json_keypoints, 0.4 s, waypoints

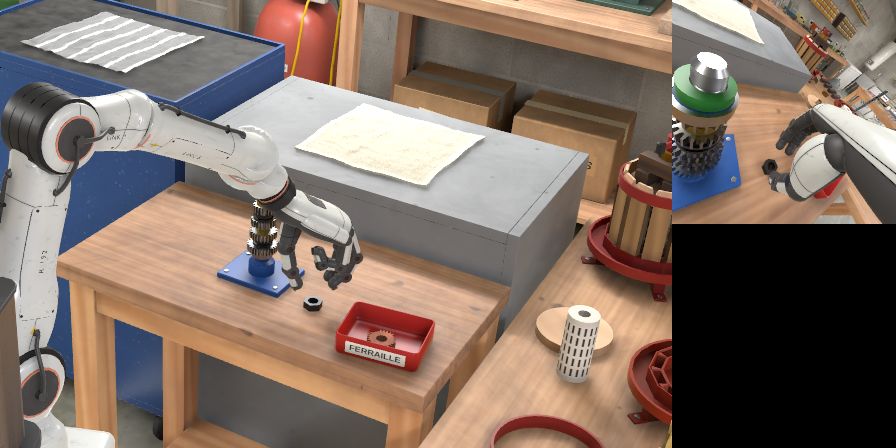R 534 -367 62, 1 -1 -100, 43 -90 1, 43, tips 21 35 177, 33 98 178, 9 99 178, -14 57 94, -30 56 85. Camera -1147 -523 1088, 88 7 -48, 11 -99 7
{"arm": {"points": [532.7, -365.6, 181.8, 520.6, -338.5, 61.4, 547.3, -395.2, 62.3], "thumb": [21.1, 34.6, 176.6], "index": [33.4, 98.3, 178.4], "middle": [8.6, 98.8, 177.8], "ring": [-13.8, 57.3, 93.5], "little": [-30.5, 55.6, 84.5]}}

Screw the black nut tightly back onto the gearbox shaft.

{"arm": {"points": [530.4, -363.9, 165.8, 509.8, -343.4, 45.3, 554.1, -387.5, 46.4], "thumb": [20.9, 34.7, 176.6], "middle": [8.6, 98.7, 177.8], "ring": [-13.9, 57.5, 93.0], "little": [-30.4, 56.1, 84.0]}}
